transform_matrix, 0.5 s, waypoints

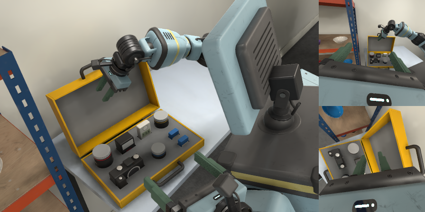R 621 5 321, 55 21 -81, 80 -41 44, 36. L 177 300 488, 91 -40 -9, -41 -90 -17, 110. Base. Camera -10 612 961, 42 -63 -65, -87 -49 -8
right matrix: 0.234 0.802 0.549 0.621 0.888 -0.406 0.215 0.005 0.395 0.437 -0.808 0.321; gripper: 0.036
left matrix: 0.014 -0.409 0.912 0.177 -0.191 -0.897 -0.399 0.300 0.982 -0.168 -0.091 0.488; gripper: 0.110
base: 0.000 0.000 0.000

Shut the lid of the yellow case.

right matrix: 0.089 0.700 0.708 0.691 0.945 -0.284 0.161 -0.081 0.314 0.655 -0.687 0.358
left matrix: 0.016 -0.409 0.912 0.177 -0.191 -0.897 -0.399 0.299 0.981 -0.168 -0.092 0.488
